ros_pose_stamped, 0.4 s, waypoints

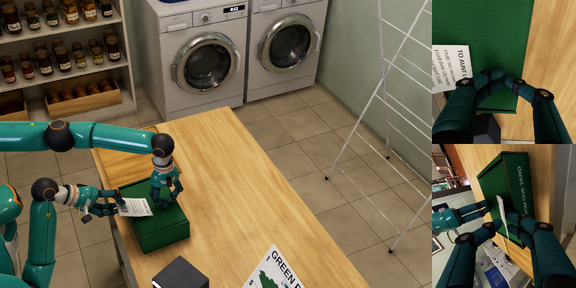R 445 -10 984, 79 2 -61, -61 18 -78, 7, tips 0 -12 145, 12 12 146, -12 12 147. L 597 -20 943, 0 0 -100, 100 4 0, 2, tips 0 10 143, 12 -9 145, -12 -10 145. Base. Camera 334 -995 2044, 31 69 -65, 91 -40 0
right_pose: {position: {x: 0.4453, y: -0.0100, z: 0.9837}, orientation: {x: -0.578, y: 0.687, z: -0.277, w: 0.342}}
right_gripper: {position: 0.0071}
right_thumb: {thumb_x: 0.0000, thumb_y: -0.0120, thumb_z: 0.1453}
right_index: {index_x: 0.0115, index_y: 0.0124, index_z: 0.1462}
right_middle: {middle_x: -0.0115, middle_y: 0.0118, middle_z: 0.1467}
left_pose: {position: {x: 0.5969, y: -0.0200, z: 0.9434}, orientation: {x: -0.692, y: -0.722, z: 0.002, w: 0.000}}
left_gripper: {position: 0.0021}
left_thumb: {thumb_x: 0.0000, thumb_y: 0.0096, thumb_z: 0.1427}
left_index: {index_x: 0.0115, index_y: -0.0093, index_z: 0.1447}
left_middle: {middle_x: -0.0115, middle_y: -0.0100, middle_z: 0.1448}
base: {forward: 0.0000, left: 0.0000, turn_left: 0.000}

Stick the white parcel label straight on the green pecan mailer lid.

right_pose: {position: {x: 0.4462, y: -0.0102, z: 0.9831}, orientation: {x: -0.579, y: 0.687, z: -0.276, w: 0.341}}
right_gripper: {position: 0.0000}
right_thumb: {thumb_x: 0.0000, thumb_y: -0.0058, thumb_z: 0.1453}
right_index: {index_x: 0.0115, index_y: 0.0064, index_z: 0.1463}
right_middle: {middle_x: -0.0115, middle_y: 0.0043, middle_z: 0.1467}
left_pose: {position: {x: 0.5965, y: -0.0194, z: 0.9360}, orientation: {x: -0.691, y: -0.723, z: 0.004, w: 0.002}}
left_gripper: {position: 0.0060}
left_thumb: {thumb_x: 0.0000, thumb_y: 0.0120, thumb_z: 0.1442}
left_index: {index_x: 0.0115, index_y: -0.0101, index_z: 0.1450}
left_middle: {middle_x: -0.0115, middle_y: -0.0112, middle_z: 0.1452}
base: {forward: 0.0003, left: 0.0001, turn_left: 0.000}
